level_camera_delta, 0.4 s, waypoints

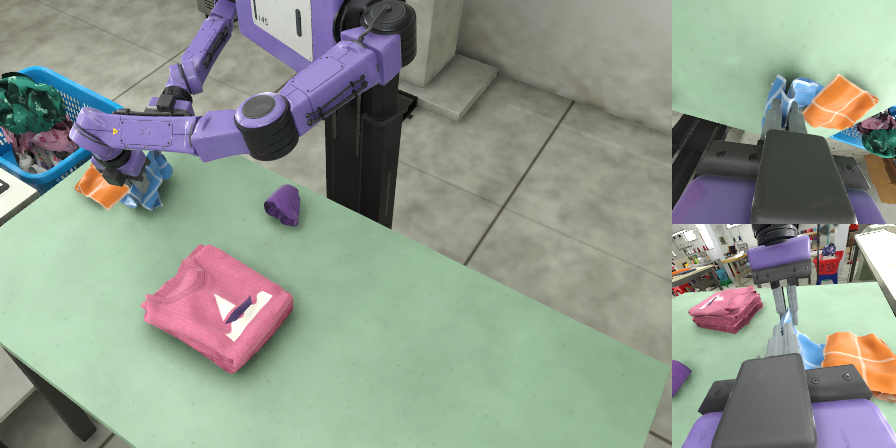R -398 919 1007, -20 14 -97, -98 0 20, 3. L -423 950 923, 8 96 28, -96 0 28, 12. Base. Camera 1835, 0 76 65, 100 0 0

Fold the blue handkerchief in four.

R500500500501500500497 L500500500498500500499 B500500500
